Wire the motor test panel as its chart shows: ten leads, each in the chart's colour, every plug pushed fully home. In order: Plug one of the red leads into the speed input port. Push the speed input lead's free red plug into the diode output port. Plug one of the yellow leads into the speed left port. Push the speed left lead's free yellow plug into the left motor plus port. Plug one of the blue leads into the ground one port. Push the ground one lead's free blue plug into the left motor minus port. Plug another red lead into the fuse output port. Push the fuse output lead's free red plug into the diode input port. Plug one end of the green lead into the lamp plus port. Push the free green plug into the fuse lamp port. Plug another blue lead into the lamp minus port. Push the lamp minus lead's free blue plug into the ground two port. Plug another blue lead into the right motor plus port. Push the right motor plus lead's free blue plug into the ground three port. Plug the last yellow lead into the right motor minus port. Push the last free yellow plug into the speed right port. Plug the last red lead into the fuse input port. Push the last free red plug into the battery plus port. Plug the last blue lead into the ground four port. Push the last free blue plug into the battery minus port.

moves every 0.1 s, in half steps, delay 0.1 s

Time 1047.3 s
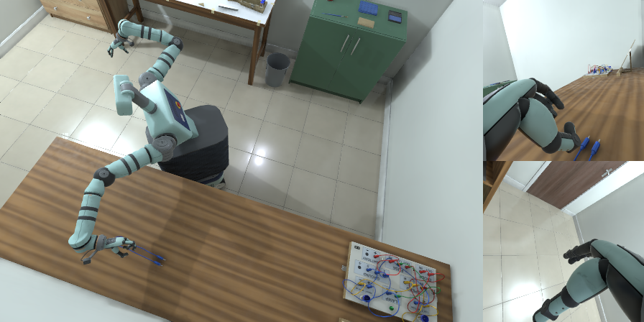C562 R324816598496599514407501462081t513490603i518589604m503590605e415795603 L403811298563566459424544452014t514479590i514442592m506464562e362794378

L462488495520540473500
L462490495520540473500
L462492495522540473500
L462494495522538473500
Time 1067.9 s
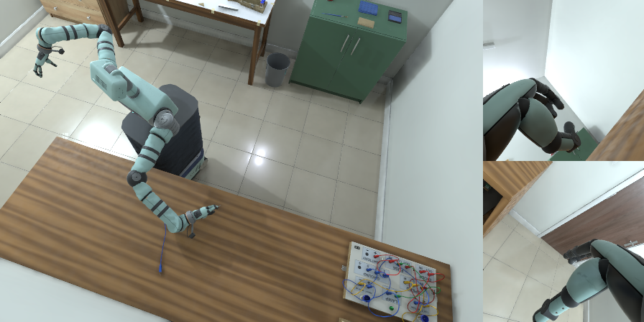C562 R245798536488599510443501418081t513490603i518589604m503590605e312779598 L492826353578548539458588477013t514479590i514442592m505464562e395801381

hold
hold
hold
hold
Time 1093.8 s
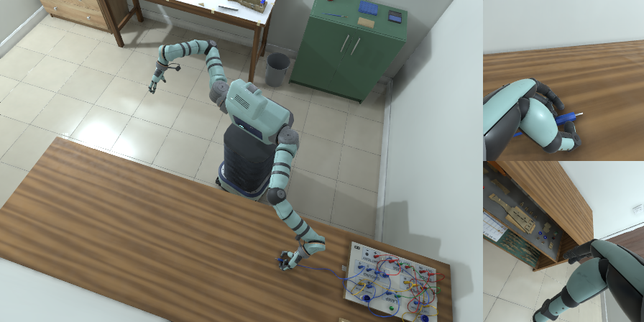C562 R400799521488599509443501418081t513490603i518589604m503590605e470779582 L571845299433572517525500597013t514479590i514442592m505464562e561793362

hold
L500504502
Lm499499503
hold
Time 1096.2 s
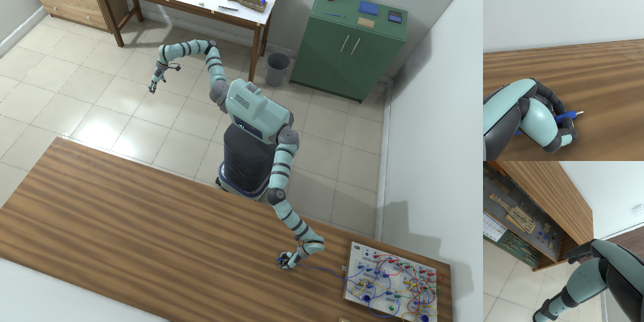C562 R400800521488599509443501418081t513490603i518589604m503590605e470779582 L571846299433572517525500597001t515472590i516453592m505463557e560794363

L500496502m500500498
L502478500
L508454501t503480487i505519485m500500498
L522426505498498498500t502484490i504516488m500500498
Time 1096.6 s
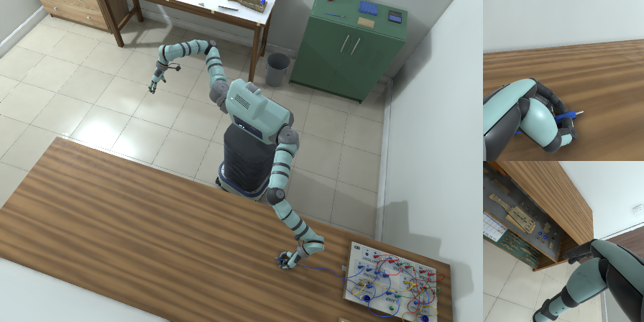C562 R400799521488599509443501418081t513490603i518589604m503590605e470779582 L571845299433572517525500597001t514472591i515453592m505463555e560793363

L538406505497498492500t502488493i503513492m500500498
L558402506495496479500t502487493i503514491m500499498
L574410508494494469500t502484491i504516489m500499499
L587424510493492465500t502482489i504518487
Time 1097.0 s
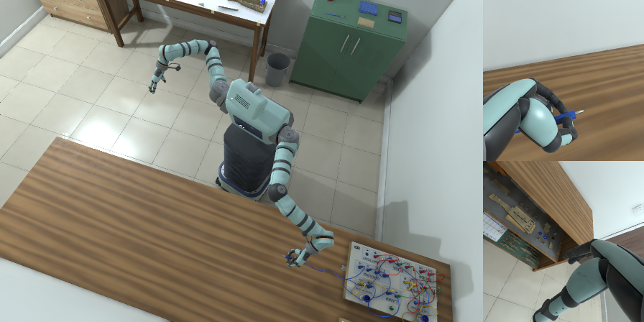C562 R401799521488599509443501418081t513490603i518589604m503590605e470779582 L579826299439578514522500597001t515472590i515453592m505463552e560782363

L598436510491490460500t503480487i505519485
L604450510492490458500t503478486i505521483m500500501
L606460511494490457500
L609470511494490455500
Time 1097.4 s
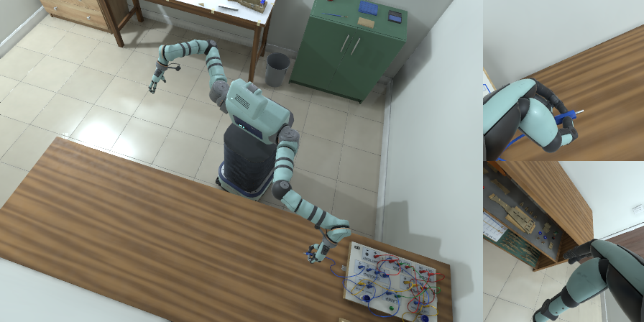C562 R401799521488599509443501418081t513490603i518589604m503590605e470779582 L601812301464593505515500599002t515472590i515454592m505462552e564775363

L612478510494490455500t503478485
L612486510496490455500e536516491
L614492510496490455500e533522493
L614500510496488453500
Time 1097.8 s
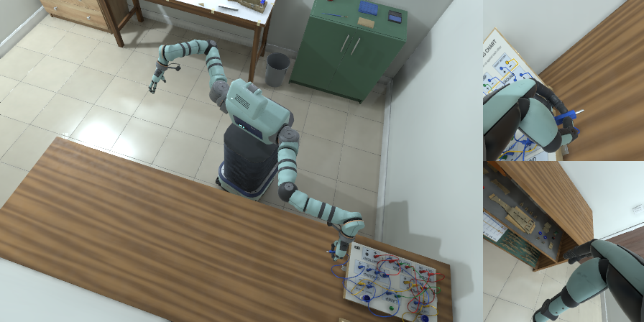C562 R401799521488599509443501418081t513490603i518589604m503590605e470779582 L627808303497600500507500600001t515472591i516454592m505462553e572777361

L612506510499488451500
L612514510499488451500
L612522510499488449500
L608534509501490448500
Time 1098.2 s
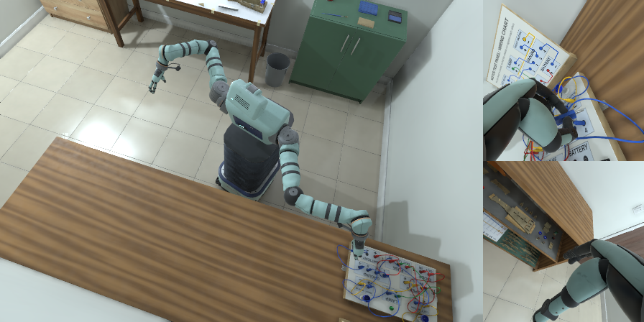C562 R401799521488599509443501418081t513490603i518589604m503590605e470779582 L653809305532595501498500600001t515472591i516454592m505462553e580786360

L602542508503488448500
L584550506502488454500
L560554504502492460500
L536546505502496474500
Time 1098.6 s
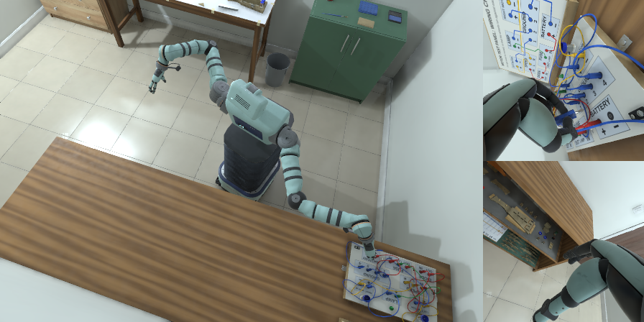C562 R401799521488599509443501418081t513490603i518589604m503590605e470779582 L676817307564576507490499599001t515472591i516454592m505462553e587802361

L516536502500498488500
L506520503t502480486i504519484
Lt502484490i504516488m500500499
Lt501488493i503512491
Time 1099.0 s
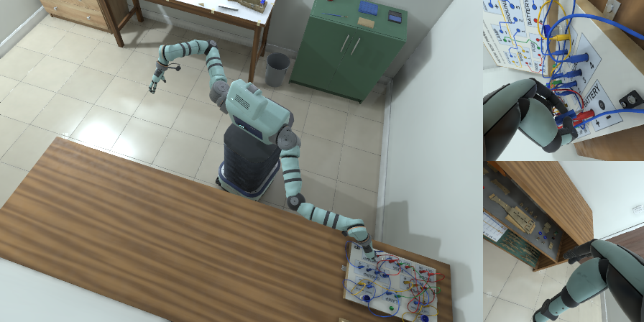C562 R401799521488599509443501418081t513490603i518589604m503590605e470779582 L681825307573568509487500599001t515472591i516454592m505462553e588810363

Lt501490494i502511493
hold
L500500502i502510493
L499512504498500498500
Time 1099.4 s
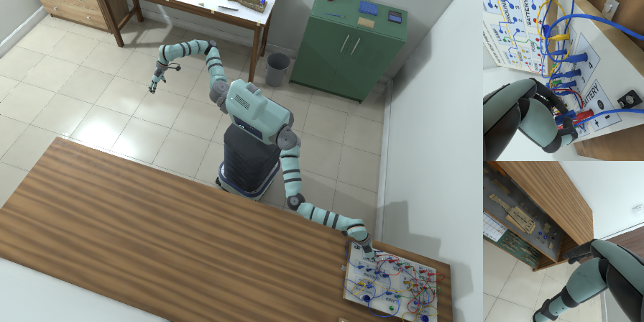C562 R401799521488599509443501418081t513490603i518589604m503590605e470779582 L681825307573568509487500599002t515473590i516454592m505462552e588811363

L499524506496500497500
L501524506
L502520502498500500500
L506514499
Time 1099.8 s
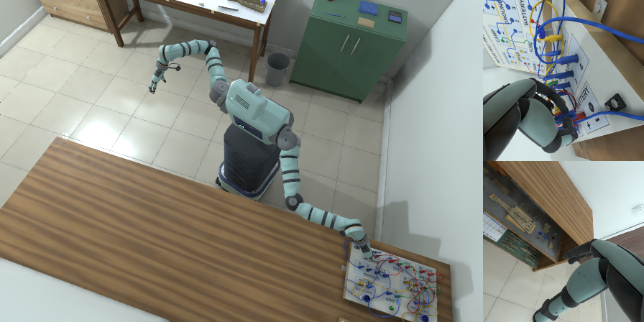C562 R401799521488599509443501418081t513490603i518589604m503590605e470779582 L681830308574567508488502599002t515473590i517454592m505462552e587814364

L508508497
L508506497
L506506499
L500504500
